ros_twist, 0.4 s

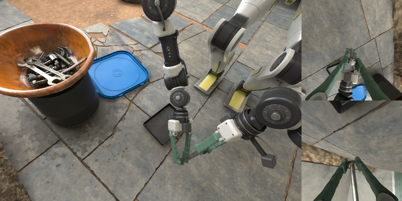R 575 14 114, 62 57 -53, -78 54 -33, 23. L 541 43 254, 26 -18 -95, 77 -55 32, 23. Camera 792 -37 747, -47 -29 -83, -62 78 8

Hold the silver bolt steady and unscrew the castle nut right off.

right_twist: {linear: {x: 0.000, y: 0.000, z: 0.000}, angular: {x: 0.00, y: 0.00, z: 0.00}}
right_gripper: {position: 0.000}
left_twist: {linear: {x: 0.000, y: 0.000, z: 0.000}, angular: {x: 0.00, y: 0.00, z: 0.00}}
left_gripper: {position: 0.000}
